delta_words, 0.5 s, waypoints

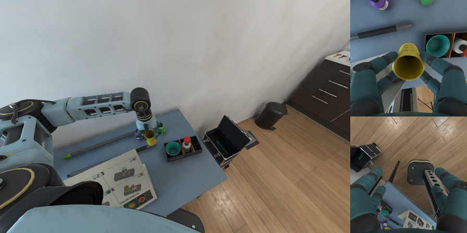R 500 304 -63, 0 100 0, -25 0 -97, 88, tips 19 -52 131, 19 52 131, -19 52 131, -19 -52 131. L -124 487 317, -1 100 0, 98 1 20, 35, tips 19 26 130, 19 -25 130, -19 -25 130, -19 25 130. Base. Head 18 48. Camera 1498, 0 74 67, 100 0 0

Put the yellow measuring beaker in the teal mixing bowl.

R right 1 open 1t500500500i500499500m500500500r500500500 L right 112 down 1 away 7 ccw 4 close 15t500492498i500513496m500513496r500487496
